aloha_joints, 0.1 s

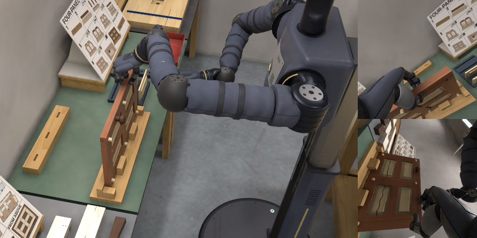R joints 28 47 -79 130 -53 -63 32, 467 -104 1059, 90 -25 -34, 38 83 40, 12, tips 18 28 106, 17 66 107, 7 44 74, -10 40 66, -21 39 60. L joints 95 8 -102 87 58 -71 83, 585 -69 1103, 0 0 -100, -100 8 0, 14, tips 16 -33 124, 24 -63 125, 6 -63 125, -10 -43 56, -22 -42 51. Torso joints 830. Camera 353 1106 2125, 3 -71 -71, -99 -9 5
[1.658, 0.132, -1.781, 1.513, 1.014, -1.240, 1.456, 0.15, 0.016, -0.033, 0.124, 0.024, -0.063, 0.125, 0.006, -0.063, 0.125, -0.010, -0.043, 0.056, -0.022, -0.042, 0.051, 0.494, 0.815, -1.381, 2.272, -0.920, -1.091, 0.560, 0.12, 0.018, 0.028, 0.106, 0.017, 0.066, 0.107, 0.007, 0.044, 0.074, -0.010, 0.040, 0.066, -0.021, 0.039, 0.060, 0.830]

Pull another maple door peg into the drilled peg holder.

[1.657, 0.133, -1.781, 1.513, 1.013, -1.240, 1.456, 0.00, 0.017, -0.049, 0.119, 0.023, -0.055, 0.123, 0.006, -0.056, 0.122, -0.011, -0.043, 0.056, -0.021, -0.041, 0.051, 0.550, 0.731, -1.437, 2.206, -0.982, -1.034, 0.476, 0.13, 0.018, 0.028, 0.106, 0.017, 0.067, 0.107, 0.007, 0.044, 0.074, -0.010, 0.041, 0.065, -0.021, 0.039, 0.060, 0.831]
